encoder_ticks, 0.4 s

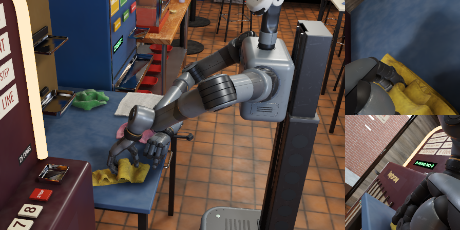R joints 50 23 -71 91 -154 8 -151, 433 257 803, 23 62 -75, 24 71 66, 0, tips 24 43 81, 23 47 124, 6 44 75, -13 40 67. L joints 97 83 -124 122 59 -43 78, 528 275 807, -24 -1 -97, -96 -10 24, 52, tips 16 -13 124, 27 -81 125, 6 -81 125, -16 -81 121. Torso joints 573. Base. Camera 279 1497 1705, 6 -87 -48, -100 -9 3
2622,2310,1244,3082,297,2134,325,0,24,43,81,23,47,124,6,44,75,-13,40,67,3147,2988,642,3435,2719,1559,2939,52,16,-13,124,27,-81,125,6,-81,125,-16,-81,121,573,0,0,2048

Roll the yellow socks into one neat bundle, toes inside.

2622,2310,1244,3082,297,2134,325,0,24,44,80,24,46,124,6,44,75,-13,41,67,3094,3020,645,3467,2529,1574,3054,52,16,-13,124,26,-80,125,6,-82,125,-16,-81,121,573,0,0,2048
